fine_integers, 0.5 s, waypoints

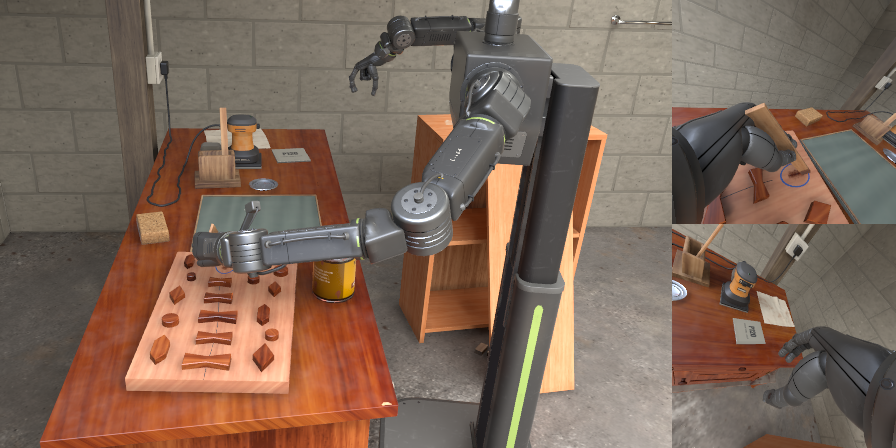R 344 -469 229, 0 0 -100, 90 -44 0, 50, tips 13 8 105, 20 70 105, 6 71 106, -9 34 55, -18 33 50. L 586 312 112, 1 -88 -47, -100 -2 3, 0, tips 12 -30 104, 20 -41 105, 5 -44 105, -9 -36 47, -18 -35 43. Base. Camera 281 1426 720, 6 -90 -44, -100 -9 4
34394,-46947,22908,26616,16685,72,4975,1278,817,10470,2019,7011,10519,552,7093,10555,-854,3380,5521,-1815,3257,4966,58625,31170,11231,15876,-15313,9210,4,1159,-2999,10414,2014,-4118,10521,481,-4407,10530,-863,-3605,4722,-1832,-3544,4260,0,0,0

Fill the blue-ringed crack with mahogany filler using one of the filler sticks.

34354,-46897,22949,26612,16683,80,4992,1273,841,10470,2017,6995,10518,551,7109,10558,-861,3381,5519,-1797,3267,4945,58418,35076,10738,15891,-15326,9220,0,1378,-4691,9788,1851,-3622,10324,471,-3748,10248,-892,-3544,4709,-1800,-3546,4249,10,-17,2
